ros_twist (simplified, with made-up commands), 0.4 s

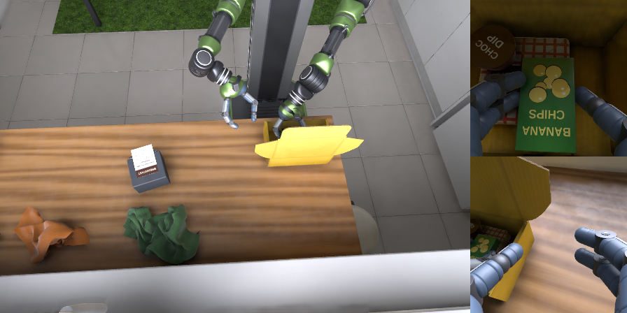R 478 -211 177, 80 29 -53, 34 -94 0, 52, tips 0 -35 145, 12 34 147, -12 34 146. L 497 -34 57, 62 1 -79, -5 -100 -5, 48, tips 0 33 145, 12 -31 147, -12 -34 147. Base. Camera 987 -281 1040, -40 3 -92, 6 100 1

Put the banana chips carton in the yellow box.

right_twist: {linear: {x: 0.000, y: 0.000, z: 0.000}, angular: {x: 0.00, y: 0.00, z: 0.00}}
right_gripper: {position: 0.052}
right_thumb: {thumb_x: 0.000, thumb_y: 0.000, thumb_z: 0.000}
right_index: {index_x: 0.000, index_y: 0.000, index_z: 0.000}
right_middle: {middle_x: 0.000, middle_y: 0.000, middle_z: 0.000}
left_twist: {linear: {x: 0.000, y: 0.000, z: 0.000}, angular: {x: 0.00, y: 0.00, z: 0.00}}
left_gripper: {position: 0.045}
left_thumb: {thumb_x: 0.000, thumb_y: 0.008, thumb_z: 0.002}
left_index: {index_x: 0.000, index_y: 0.003, index_z: -0.003}
left_middle: {middle_x: 0.000, middle_y: -0.010, middle_z: 0.003}
cmd_vel: {linear: {x: 0.000, y: 0.000}, angular: {z: 0.000}}
